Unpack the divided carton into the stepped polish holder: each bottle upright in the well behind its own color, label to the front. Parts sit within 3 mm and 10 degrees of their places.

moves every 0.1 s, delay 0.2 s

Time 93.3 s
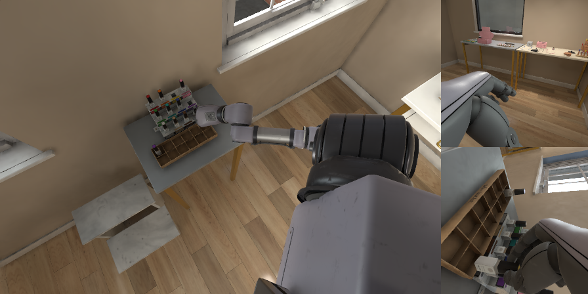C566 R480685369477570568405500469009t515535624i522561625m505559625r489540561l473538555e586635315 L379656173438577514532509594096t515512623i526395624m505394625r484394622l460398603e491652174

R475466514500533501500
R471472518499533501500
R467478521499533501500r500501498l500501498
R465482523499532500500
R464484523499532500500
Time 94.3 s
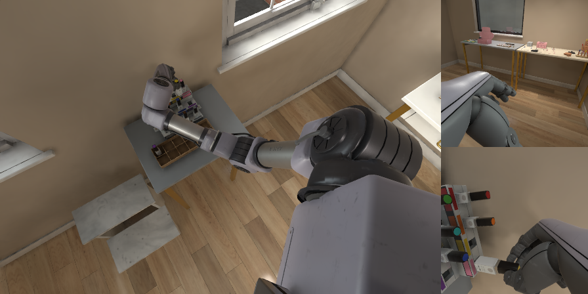C566 R454660389549573548431499573009t515535624i522561625m505559625r488542556l472539551e518644309 L378656173438577513532509594096t515512623i526395624m505394625r484394622l460398603e491652174

R489522506
R496519502
R499512500
R499504500500500500500
hold
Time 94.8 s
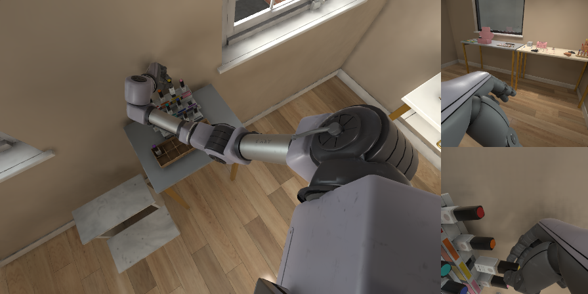C566 R447667394556573539444499583009t515535624i522561625m505559625r488542556l472539551e501634312 L379656173438577514532509594096t515512623i526395624m505394625r484394622l460398603e491652174

hold
R500501500500499500500
R500503499500495499500
R500504498500493497500
R501505499500494498500
R500506500
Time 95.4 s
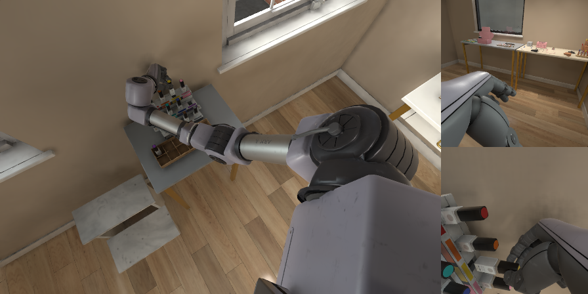C566 R446668394556573540442500581009t515535624i522561625m505559625r488542556l472539551e502634312 L378656173438577514532509594096t515512623i526395624m505394625r484394622l460398603e491652174

R500506500
R500505500
R500506500
R500506500
R500505500
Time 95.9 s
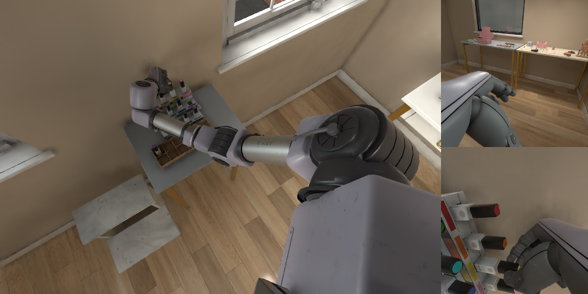C566 R446671394555572543438501578009t515535624i522561625m505559625r488542556l472539551e503636311 L378656173438577514532509594096t515512623i526395624m505394625r484394622l460398603e491652174

R500505500
R500505500
hold
hold
hold
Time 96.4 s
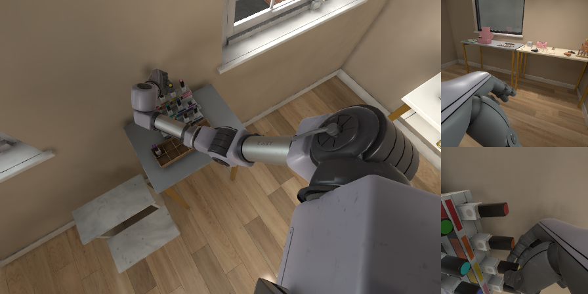C566 R446674394555572543438501578009t515535624i522561625m505559625r488542556l472539551e503636311 L378656173438577514532509594096t515512623i526395624m505394625r484394622l460398603e491652174

R500501500t501513496i499492498m500493497r500501500l500501500
Rt500503499i500498499m500498499r500501500l500501500
Rt500499500i500501500m500501500r500499500l500499500
Rr500499500l500499500
Ri500501500m500501500
R500500500t501500500i500501500m500501500
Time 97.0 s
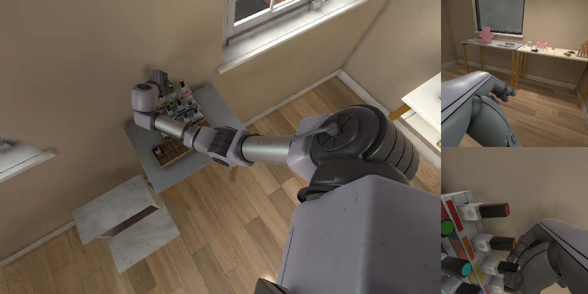C566 R446674394555572543438501578013t515533624i522562625m505560625r488542556l472539551e503636311 L378656173438577514532509594096t515512623i526395624m505394625r484394622l460398603e491652174

R500492500t500497500i500504500m500504500
R500480500t500493500i501506500m500507500r500499504l500499503
R500464501497501504500m500506500r500499505l500499505
R501454500493502509500t500496500i500502500m500503500r500498506l500498505
R501454496489502514500r500499506l500499505
R500463489485502518500i500499500
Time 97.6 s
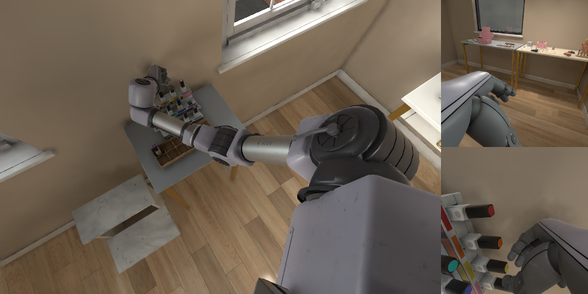C566 R446666394553574542438501578024t515528624i522567625m505566625r488541559l473538554e503635312 L378656173438577514532509594096t515512623i526395624m505394625r484394622l460398603e491652174

R498485478484502521500
R497505469483502522500r500500501
R497520463482502523500r500500501l500500501
R496526463481502525500
R496529463481503526500
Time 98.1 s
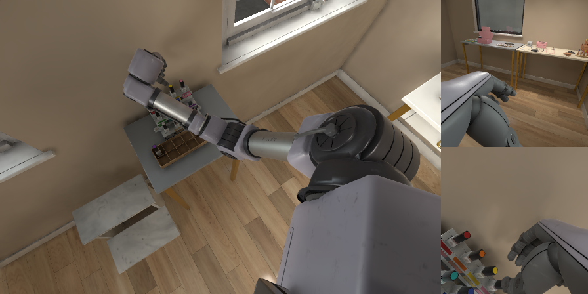C566 R445654384525595519440500580025t515526624i522567625m505567625r489540565l473537559e511637316 L378656173438577514532509594096t515512623i526395624m505394625r484394622l460398603e491652174

R497530463481503527500
R496530463481503527500
R496531463481502527500
R496533463482502528500
R497534463482503527500
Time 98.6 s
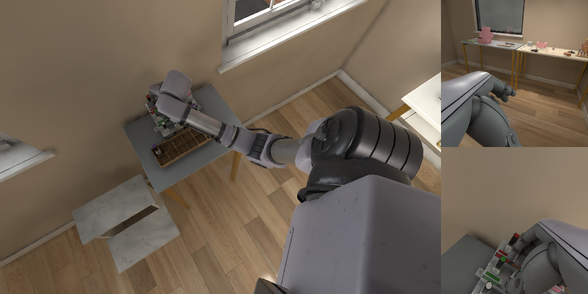C566 R441668363479597485444500583025t515526624i522567625m505567625r489540566l473537560e533646312 L379656173438577514532509594096t515512623i526395624m505394625r484394622l460398603e491652174

R497531465486503521500
R495529469490502516500
R495523478495501509500
R497516488
R498509495
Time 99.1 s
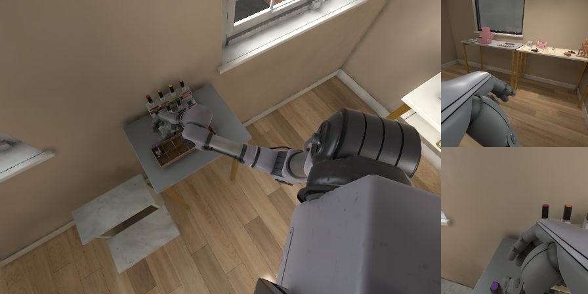C566 R437683343442573463446500584025t515526624i522567625m505567625r489540566l473537560e549651299 L378656173438577514532509594096t515512623i526395624m505394625r484394622l460398603e490652174

hold
R500500500
hold
R499502499t500501500i500499500m500498500
R494511496t500502500
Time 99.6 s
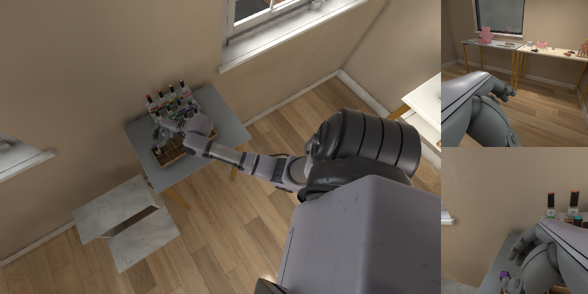C566 R436688340440571463447500585025t515526624i522567625m505567625r489540566l473537560e549652296 L378656173438577514532509594096t515512623i526395624m505394625r484394622l460398603e491652174

R489519493t501509498i500496499m500495498r500501498l500501499
R490518493t500502500i500499500m500499500r500501500l500501500
R494511496t500506499i500497499m500497499r500500499l500500499
R498506499t499497501i500501501m500502501r500500501l500500501
hold
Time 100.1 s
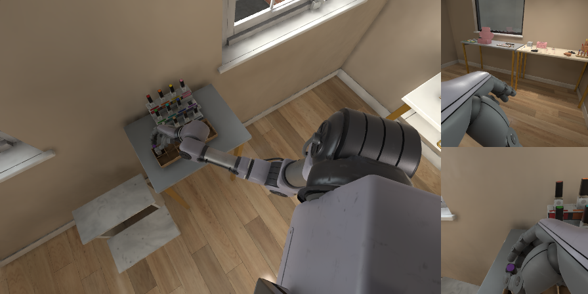C566 R432694337440571463447500585017t515532623i522565625m505564625r489541565l473538559e544652293 L378656173438577514532509594096t515512623i526395624m505394625r484394622l460398603e491652174

Rr500500501
hold
Rt500501500i500497500m500498500
Rt500505500i499494500m500495500
R500501501i499494500
Ri499494499m500495500
